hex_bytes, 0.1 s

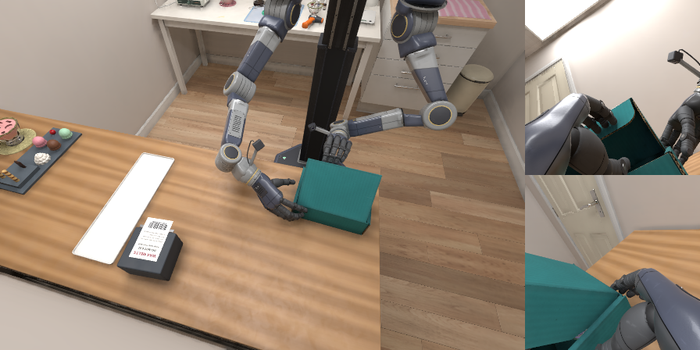R 95 647 390, 83 53 17, 21 0 -98, 92, tips 15 -8 124, 22 97 127, 4 102 125, -12 103 122, -28 101 104. L 183 593 474, -38 24 -89, 5 97 23, 52, tips 15 -13 124, 21 -78 126, 4 -82 124, -12 -79 121, -27 -80 109. Base. Camera 712, -1 81 59, 100 1 0

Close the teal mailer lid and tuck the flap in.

8077FC8038008008000F88008008007FF8077F480080080080080080080080080080B7C97AD76A8047EE77280179D7FE8018108018027C2803800800800800800800800800800
